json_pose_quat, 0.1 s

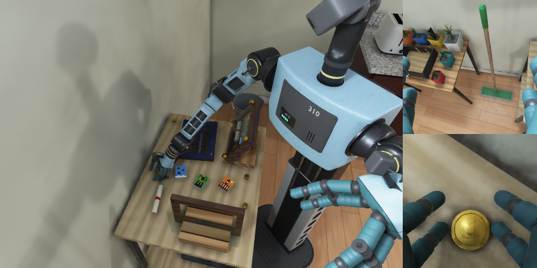R 484 -410 31, 64 -6 -77, -10 -99 -1, 47, tips 19 -31 131, 19 31 131, -19 31 131, -19 -31 131. L 415 289 706, 77 -26 -58, -47 -85 -24, 112, tips 19 66 131, 19 -66 131, -19 -66 131, -19 66 131. Base. Camera 635 346 1089, -33 -60 -73, -87 49 -2
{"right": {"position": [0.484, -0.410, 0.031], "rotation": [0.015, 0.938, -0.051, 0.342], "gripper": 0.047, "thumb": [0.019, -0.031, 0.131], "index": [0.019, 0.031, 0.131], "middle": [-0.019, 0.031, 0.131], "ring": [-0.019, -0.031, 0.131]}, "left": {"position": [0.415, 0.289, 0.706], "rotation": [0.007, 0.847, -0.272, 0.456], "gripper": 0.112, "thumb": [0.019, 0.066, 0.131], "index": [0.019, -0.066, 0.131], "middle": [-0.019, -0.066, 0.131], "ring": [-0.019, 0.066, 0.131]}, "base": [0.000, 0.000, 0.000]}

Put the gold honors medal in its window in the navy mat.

{"right": {"position": [0.484, -0.410, 0.028], "gripper": 0.040, "thumb": [0.019, -0.029, 0.131], "index": [0.019, 0.028, 0.131], "middle": [-0.019, 0.028, 0.131], "ring": [-0.019, -0.028, 0.131]}, "left": {"rotation": [0.007, 0.847, -0.272, 0.457]}}
